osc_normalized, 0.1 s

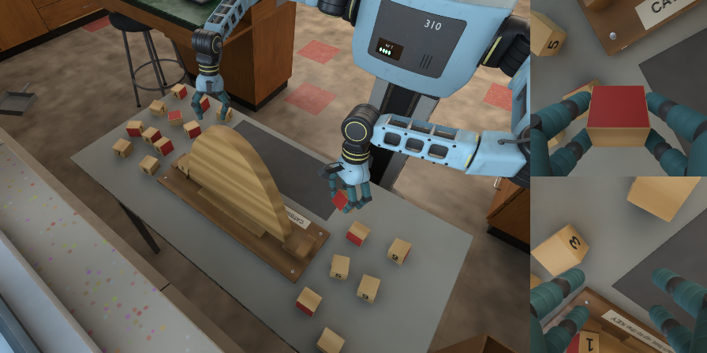R 396 -459 852, 23 10 -97, -67 73 -8, 55, tips 19 -36 131, 19 35 131, -19 36 131, -19 -35 131. L 431 58 864, 14 14 -98, -49 -85 -20, 40, tips 19 28 131, 19 -28 131, -19 -28 131, -19 28 131. Base. Camera 895 170 1520, -47 -39 -79, -62 78 -1

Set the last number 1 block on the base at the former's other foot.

[-0.098, -0.036, -0.012, 0.030, -0.014, -0.112, 0.01, 0.000, 0.000, 0.000, 0.000, 0.000, 0.000, 0.000, 0.000, 0.000, 0.000, 0.000, 0.000, 0.058, -0.015, 0.001, -0.049, -0.002, 0.220, 0.54, 0.000, 0.000, 0.000, 0.000, 0.000, 0.000, 0.000, 0.000, 0.000, 0.000, 0.000, 0.000, 0.000, 0.000, 0.000]
